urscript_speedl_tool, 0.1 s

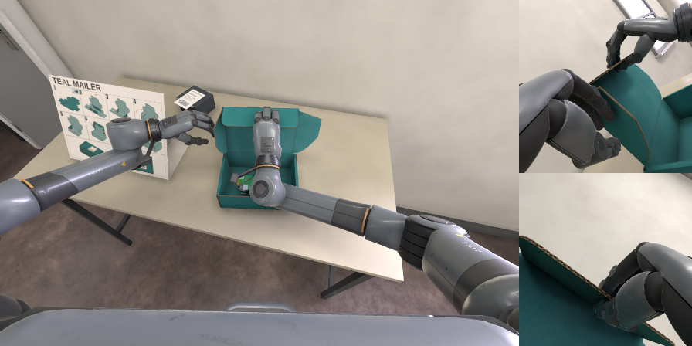R 10 441 500, 4 27 96, 0 -96 27, 0, tips 17 40 123, 24 55 126, 6 56 124, -13 54 121. L -158 503 486, 59 76 25, -70 65 -30, 21, tips 17 -28 123, 25 -66 125, 6 -65 124, -14 -65 121. Base. Head 1 55. Camera 1490, 0 82 57, 100 0 0

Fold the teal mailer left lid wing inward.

speedl(in_tool([0.000, 0.000, 0.000, 0.00, 0.00, 0.00]), a=5) # right
rq_move(255) # right
set_thumb([0.000, 0.000, 0.000]) # right
set_index([0.000, 0.000, 0.000]) # right
set_middle([0.000, 0.000, 0.000]) # right
set_ring([0.000, 0.000, 0.000]) # right
speedl(in_tool([-0.054, 0.025, -0.016, 0.01, 0.30, 0.32]), a=5) # left
rq_move(198) # left
set_thumb([0.000, 0.000, 0.000]) # left
set_index([0.003, 0.019, -0.006]) # left
set_middle([0.000, 0.000, 0.000]) # left
set_ring([0.000, 0.000, 0.000]) # left
set_base([0.000, 0.000, 0.00])
set_head([0.00, 0.00])
